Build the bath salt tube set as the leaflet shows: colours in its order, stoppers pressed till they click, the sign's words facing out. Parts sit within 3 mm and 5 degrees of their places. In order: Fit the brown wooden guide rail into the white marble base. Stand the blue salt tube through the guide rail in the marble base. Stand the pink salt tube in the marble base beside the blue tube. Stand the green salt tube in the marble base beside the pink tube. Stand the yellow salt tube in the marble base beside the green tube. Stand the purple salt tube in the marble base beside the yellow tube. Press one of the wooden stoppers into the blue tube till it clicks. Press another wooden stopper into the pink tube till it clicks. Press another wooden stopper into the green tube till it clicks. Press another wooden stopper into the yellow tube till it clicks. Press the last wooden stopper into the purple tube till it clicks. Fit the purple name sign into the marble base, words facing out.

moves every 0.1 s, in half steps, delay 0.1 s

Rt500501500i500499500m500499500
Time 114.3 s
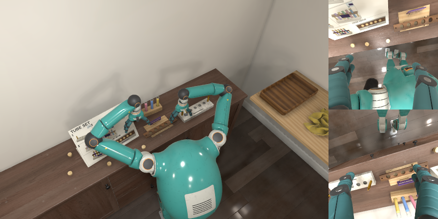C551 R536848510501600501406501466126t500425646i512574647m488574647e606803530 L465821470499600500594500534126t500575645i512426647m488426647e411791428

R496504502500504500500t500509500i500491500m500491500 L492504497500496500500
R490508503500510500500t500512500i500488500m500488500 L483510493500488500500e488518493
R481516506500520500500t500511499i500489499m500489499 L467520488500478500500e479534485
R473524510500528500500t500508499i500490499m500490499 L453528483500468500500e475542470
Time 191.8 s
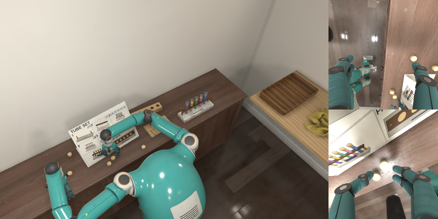C551 R418883457500600500599500515042t500470646i512529647m488529647e480831498 L365859391500600500444500583126t500575645i512426647m488426647e398818326

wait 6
R498510501
R497522503
R497530503e501510502
R498532501
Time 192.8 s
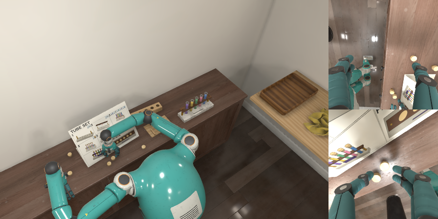C551 R418885458500600500599500515042t500470646i512529647m488529647e480833499 L365859391500600500444500583126t500575645i512426647m488426647e398818326

R500532500498500501500
R500532500t500505500i500495500m500494500
R498528501t500506500
R500522500t500506500i500495500m500493500
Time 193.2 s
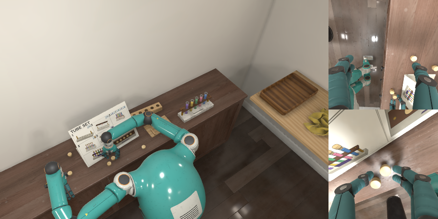C551 R418892458499600500599501515040t500470646i512528647m488527647e480836499 L365859391500600500444500583126t500575645i512426647m488426647e398818326

R500512500t500506500i500495500m500493500
Rt500506500i500495500m500493500
Rt500506500i500495500m500493500
Rt500506500i500495500m500493500
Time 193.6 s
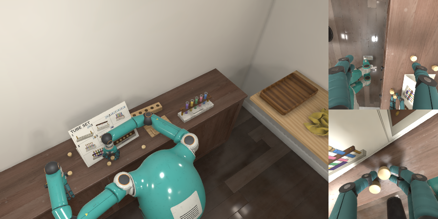C551 R417895458499600500599501515024t500479646i512521647m488519647e480838499 L365859391500600500444500583126t500575645i512426647m488426647e398818326

Rt500502499i500499500m500497499
Rt500512495i500491497m500490496
Rt500523489i500483493m500482492
Rt500530484i500477490m500476489
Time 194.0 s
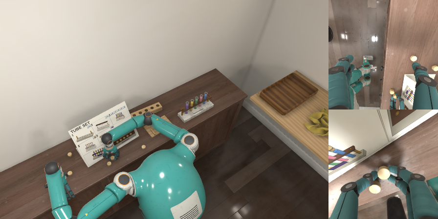C551 R417895458499600500599501515020t500481646i512519647m488516647e480838499 L365859391500600500444500583126t500575645i512426647m488426647e398818326

Rm500477489
Ri500477490m500476489
R502496499t500527486
R507478502500502500500
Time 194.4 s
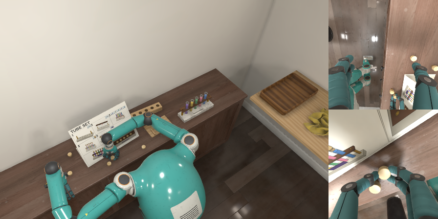C551 R417895458499600500599501515017t500483645i512519646m488515647e480838499 L365859391500600500444500583126t500575645i512426647m488426647e398818326

R515460508500508500500
R532458517500520500500
R549464524499532498500
R567474533499542498500e548482551
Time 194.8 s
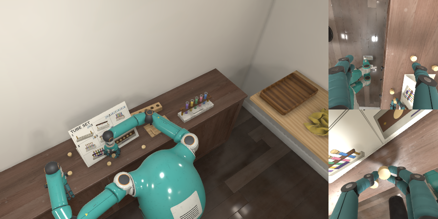C551 R421888460499600500600501508017t500483645i512519646m488515647e483835502 L365859391500600500444500583126t500575645i512426647m488426647e398818326

R578480537500548497500
R580482540500550497500
R580484540499552498500
R582484539499552498500
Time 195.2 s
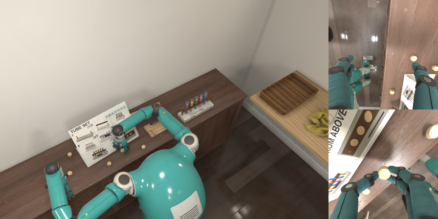C551 R437883467499600500597501474017t500483645i512519646m488515647e495832514 L365859391500600500444500583126t500575645i512426647m488426647e398818326

R583484540499552498500
R580482540500552497500e577480540
R580484540500550497500
R582484539499550498500
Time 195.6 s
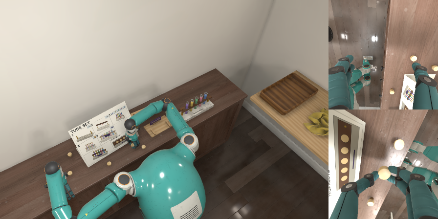C551 R454880476499600500579501439017t500483645i512519646m488515647e511829524 L365859391500600500444500583126t500575645i512426647m488426647e398818326

R582484539497552497500
R581482542499552498500
R580482540500550497500
R582482539500552497500
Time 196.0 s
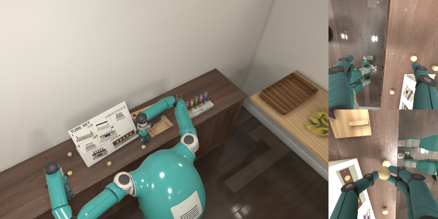C551 R472876485499600499551500414017t500483645i512519646m488515647e531827530 L365859391500600500444500583126t500575645i512426647m488426647e398818326

R580484540499552498500e607474497
R580484540499550498500
R580482540499550498500
R574484540499550498500
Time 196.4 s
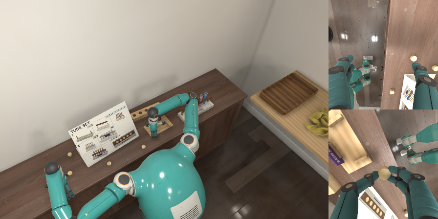C551 R490872493499600499514500401017t500483645i512519646m488515647e555822530 L365859391500600500444500583126t500575645i512426647m488426647e398818326

R572486539499552498500
R567486540500552497500
R567484543500552497500
R571482551500550500500
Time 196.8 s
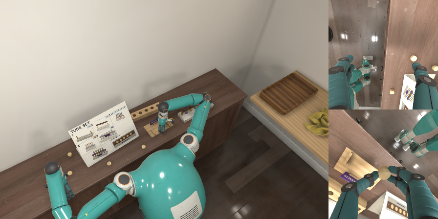C551 R506869502499600499476499403017t500483645i512519646m488515647e577819524 L365859391500600500444500583126t500575645i512426647m488426647e398818326

R578482560500550500500
R579482564500550500500
R575480565500552500500
R569480565500552497500
